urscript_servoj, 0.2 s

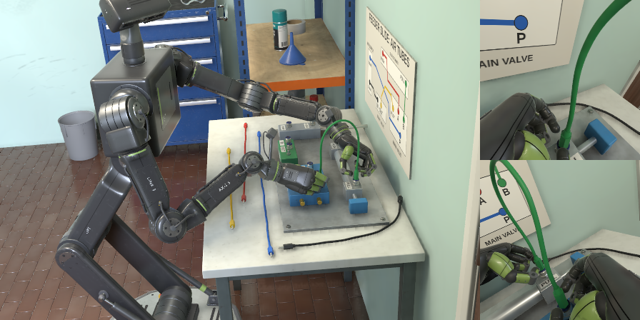R joints 15 12 -36 108 -19 -55 104, 549 -31 894, 57 62 -54, 77 -63 9, 11, tips 18 28 106, 18 66 108, 6 44 74, -10 41 65, -21 39 58. L joints 59 15 -58 56 78 -39 29, 652 -21 892, -10 -70 -70, -99 13 2, 11, tips 17 -29 107, 17 -65 108, 6 -44 74, -10 -40 65, -22 -39 57. Torso joints 425. Base. Camera 617 -1653 1802, -17 87 -46, 99 15 -8
servoj([0.2686, 0.2083, -0.6358, 1.8770, -0.3391, -0.9636, 1.8177]) # right
rq_move(224) # right
set_thumb([0.018, 0.028, 0.106]) # right
set_index([0.018, 0.066, 0.108]) # right
set_middle([0.006, 0.044, 0.074]) # right
set_ring([-0.010, 0.041, 0.065]) # right
set_little([-0.021, 0.039, 0.058]) # right
servoj([1.0299, 0.2592, -1.0131, 0.9774, 1.3573, -0.6825, 0.5091]) # left
rq_move(225) # left
set_thumb([0.017, -0.029, 0.107]) # left
set_index([0.017, -0.065, 0.108]) # left
set_middle([0.006, -0.044, 0.074]) # left
set_ring([-0.010, -0.040, 0.065]) # left
set_little([-0.022, -0.039, 0.057]) # left
set_torso([0.425])
set_base([0.000, 0.000, 0.0000])

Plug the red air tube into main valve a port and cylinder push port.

servoj([0.2561, 0.2191, -0.6346, 1.9659, -0.3237, -1.0341, 1.7916]) # right
rq_move(223) # right
set_thumb([0.018, 0.028, 0.107]) # right
set_index([0.017, 0.066, 0.107]) # right
set_ring([-0.010, 0.040, 0.066]) # right
servoj([1.0540, 0.3138, -1.0283, 1.0054, 1.4151, -0.6999, 0.4924]) # left
set_thumb([0.018, -0.029, 0.107]) # left
set_ring([-0.010, -0.040, 0.066]) # left
set_little([-0.021, -0.039, 0.059]) # left
